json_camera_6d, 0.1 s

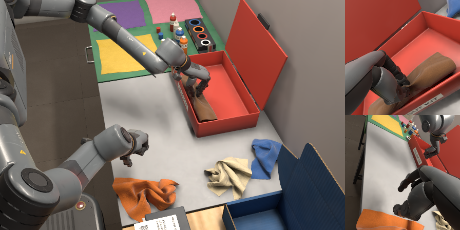R -119 124 1102, 0 69 72, 36 -68 64, 18, tips 17 23 123, 26 70 125, 6 44 75, -13 40 67. L 95 -82 1360, 0 70 72, -97 17 -17, 0, tips 16 -28 123, 23 -44 123, 6 -46 124, -13 -54 120. Base. Camera 971, 1 -69 -72
{"right": {"position": [-0.119, 0.124, 1.102], "rotation": [-0.934, -0.255, 0.249, 0.356, -0.677, 0.644], "gripper": 0.018, "thumb": [0.017, 0.023, 0.123], "index": [0.026, 0.070, 0.125], "middle": [0.006, 0.044, 0.075], "ring": [-0.013, 0.040, 0.067]}, "left": {"position": [0.095, -0.082, 1.360], "rotation": [0.235, 0.696, -0.679, -0.972, 0.165, -0.167], "gripper": 0.000, "thumb": [0.016, -0.028, 0.123], "index": [0.023, -0.044, 0.123], "middle": [0.006, -0.046, 0.124], "ring": [-0.013, -0.054, 0.120]}, "base": [0.000, 0.000, 0.000]}

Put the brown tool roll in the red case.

{"right": {"position": [-0.119, 0.124, 1.102], "rotation": [-0.935, -0.253, 0.249, 0.355, -0.678, 0.644], "gripper": 0.019, "thumb": [0.017, 0.023, 0.123], "index": [0.026, 0.071, 0.125], "middle": [0.006, 0.044, 0.075], "ring": [-0.013, 0.040, 0.067]}, "left": {"position": [0.096, -0.082, 1.361], "rotation": [0.235, 0.696, -0.678, -0.972, 0.166, -0.167], "gripper": 0.000, "thumb": [0.018, -0.039, 0.120], "index": [0.023, -0.039, 0.121], "middle": [0.006, -0.043, 0.122], "ring": [-0.014, -0.054, 0.121]}, "base": [0.000, 0.000, 0.000]}
